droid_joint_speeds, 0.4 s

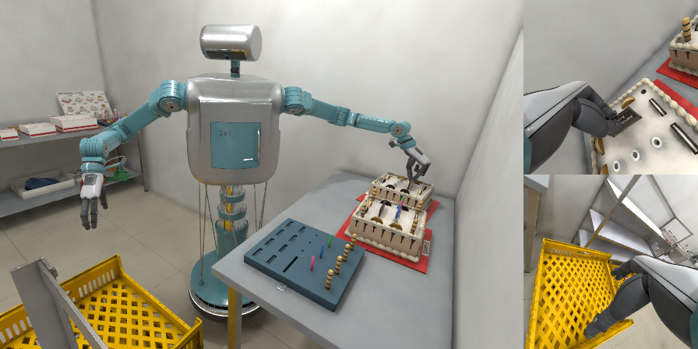R joints -37 45 37 123 54 -57 2, 325 -465 34, 0 0 -100, 100 0 0, 96, tips 15 -12 123, 21 106 124, 4 106 125. L joints 129 119 -118 79 72 -52 4, 267 756 100, 0 0 -100, -78 -63 0, 0, tips 15 -36 124, 17 -51 125, 6 -45 63. Torso joints 314. Base. Camera 1135 -107 506, -90 20 -38, 19 98 5

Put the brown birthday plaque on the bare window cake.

[0.00, 0.00, -0.01, -0.01, 0.00, 0.00, 0.00, 0.00, 0.000, 0.000, 0.000, 0.000, 0.000, 0.000, 0.000, 0.000, 0.000, 0.04, 0.01, -0.09, -0.02, -0.02, 0.06, 0.01, 1.00, 0.000, 0.000, 0.000, 0.000, 0.000, 0.000, 0.000, 0.000, 0.000, 0.002, 0.000, 0.000, 0.000]
